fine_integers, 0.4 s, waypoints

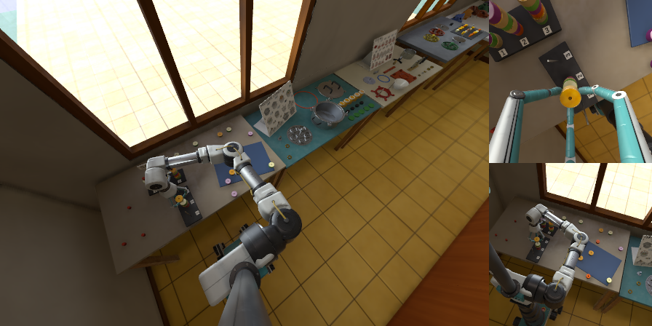R 475 128 153, 0 0 -100, -88 -47 0, 38, tips 0 -26 198, 22 13 198, -22 12 199. Base. Camera 36 -40 1094, 40 -27 -88, -55 -83 0
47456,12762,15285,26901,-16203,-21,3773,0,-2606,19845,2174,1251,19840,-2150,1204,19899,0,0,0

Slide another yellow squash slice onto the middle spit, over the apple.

47543,12820,13479,26907,-16205,-22,2327,0,-1681,19627,915,471,19405,-947,537,19570,8,-15,-1
